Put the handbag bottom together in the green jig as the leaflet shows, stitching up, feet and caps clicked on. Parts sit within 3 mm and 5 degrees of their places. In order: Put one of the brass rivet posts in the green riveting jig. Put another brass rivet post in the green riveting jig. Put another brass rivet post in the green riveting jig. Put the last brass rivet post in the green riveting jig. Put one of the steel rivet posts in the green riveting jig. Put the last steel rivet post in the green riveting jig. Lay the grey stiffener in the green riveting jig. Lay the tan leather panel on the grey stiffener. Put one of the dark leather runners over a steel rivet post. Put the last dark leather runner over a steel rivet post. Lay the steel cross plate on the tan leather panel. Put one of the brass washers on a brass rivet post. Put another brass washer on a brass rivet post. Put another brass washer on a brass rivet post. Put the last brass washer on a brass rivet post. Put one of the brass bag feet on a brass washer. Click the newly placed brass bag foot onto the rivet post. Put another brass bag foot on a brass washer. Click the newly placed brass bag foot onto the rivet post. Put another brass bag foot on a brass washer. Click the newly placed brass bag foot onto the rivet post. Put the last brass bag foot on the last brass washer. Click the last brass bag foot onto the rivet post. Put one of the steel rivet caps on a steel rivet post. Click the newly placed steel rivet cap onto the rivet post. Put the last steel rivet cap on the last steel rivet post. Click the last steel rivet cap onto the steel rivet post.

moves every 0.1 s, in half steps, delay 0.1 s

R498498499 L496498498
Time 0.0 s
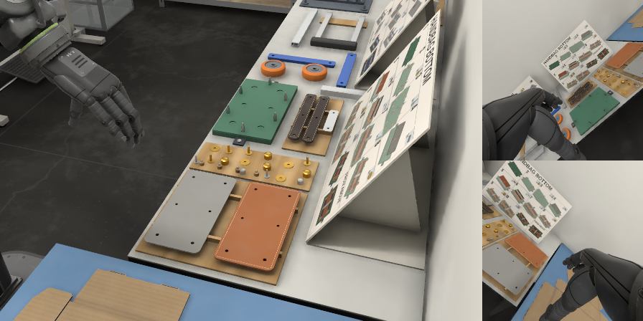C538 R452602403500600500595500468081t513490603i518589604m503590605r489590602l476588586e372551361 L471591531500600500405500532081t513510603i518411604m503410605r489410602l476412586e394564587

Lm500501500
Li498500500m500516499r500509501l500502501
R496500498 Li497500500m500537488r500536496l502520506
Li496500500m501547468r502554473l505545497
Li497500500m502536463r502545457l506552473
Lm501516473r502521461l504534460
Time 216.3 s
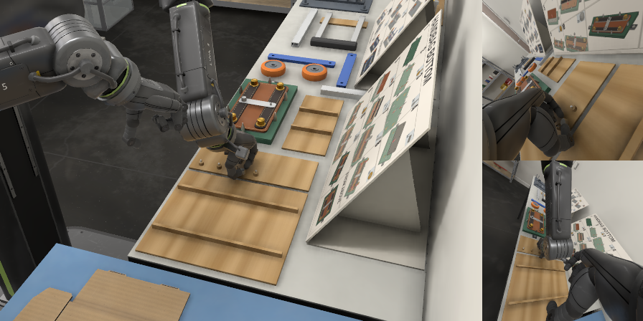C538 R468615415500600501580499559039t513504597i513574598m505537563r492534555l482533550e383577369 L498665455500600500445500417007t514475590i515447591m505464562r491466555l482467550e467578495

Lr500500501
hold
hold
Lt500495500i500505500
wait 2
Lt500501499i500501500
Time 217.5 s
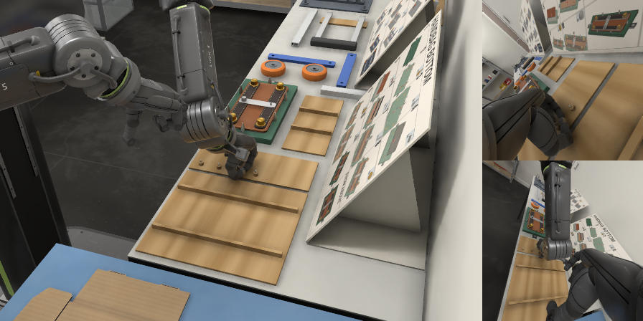C538 R468615414500600501580499559039t513504597i513574598m505537563r492534555l482533550e383577369 L498665455500600500444500417002t515472590i516451591m506464560r491466553l482467548e467578495

L498478504500514500500t500495499r500500498e508486514
L498474504500514500500i500505498m500500497r500500498l500500498e509488512
L499472502500514500500e507484513
L500472504500514500500t501495498m500500497r500500498l500500498e508482515
L501470507500514500500e508480518
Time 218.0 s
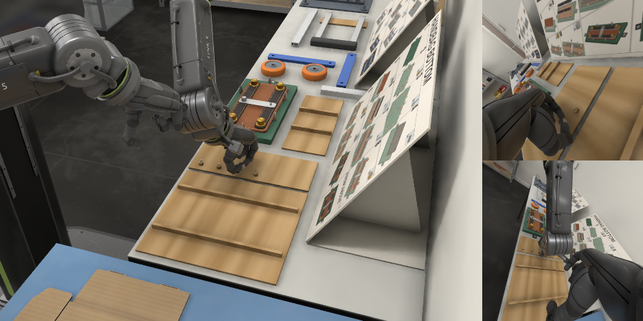C538 R468615415500600501580499559039t513504597i513574598m505537563r492534555l482533550e383577369 L498661455500600500436500423001t514471590i515451591m506464555r492467551l482467546e469574498

L502474513500514500500e511482522
L503478520500514500500m500499499r500499498l500499499e512480527
L505482523500514500500e517486532
L506486526500516500500e519490533
L505488528500516500500e518490535
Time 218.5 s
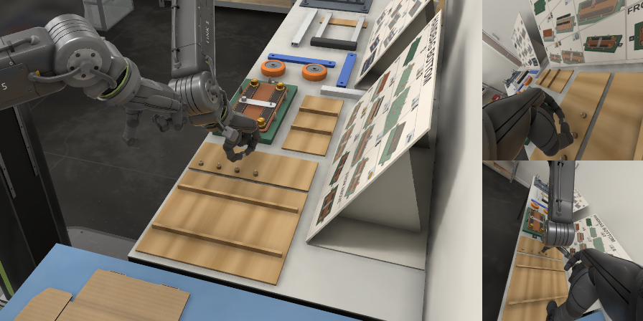C538 R468615415500600501580499559039t513504597i513574598m505537563r492534555l482533550e383577369 L499656458500600500428500430002t515471590i515451591m506463553r492466548l482466544e472570504

L507490529500514500500r500499499l500499499e518492535
L507492529500514500500e518494535
L507492529500514500500e518496537
L507494529500514500500
L507496529500514500500
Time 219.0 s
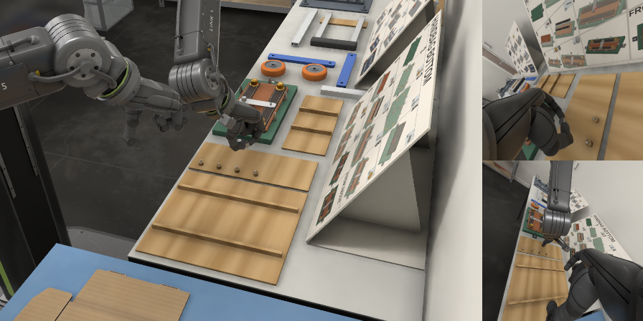C538 R468615414500600501580499559039t513504597i513574598m505537563r492534555l482533550e383577368 L500655463500600500421500438002t515471590i515451591m506463553r492465547l482465543e475568511

L506496531500514500500
L506498531500514500500
L508498532500514500500
L509498530500514500500
L509498530500516500500
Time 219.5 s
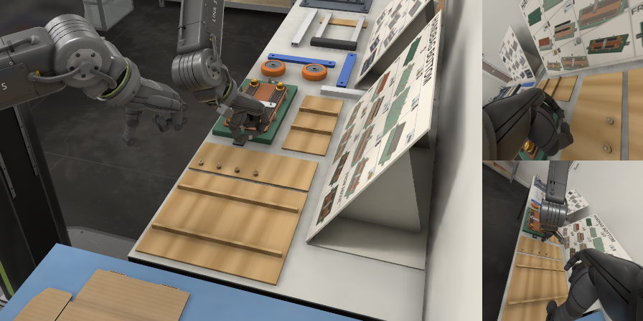C538 R468615414500600501580499559039t513504597i513574598m505537563r492534555l482533550e383577369 L502654470500600500415500448002t515471590i515451591m506463553r492465547l482465543e478565519

L506498531500516500500
L506498531500514500500
L506498531500514500500
L507500529500514500500
L509500530500514500500
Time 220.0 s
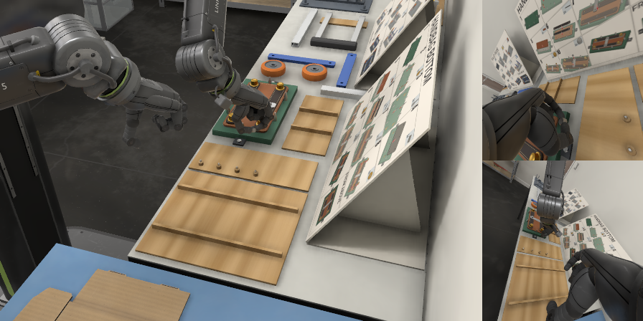C538 R468615415500600501580499559039t513504597i513574598m505537563r492534555l482533550e383577368 L504654475500600500410500457002t515471590i515451591m506463553r492465547l482465543e479563524

L506500531500514500500
L506498531500514500500
L506498531500514500500e508502541
L508498532500514500500e509508546
L508500532500516500500e509510546
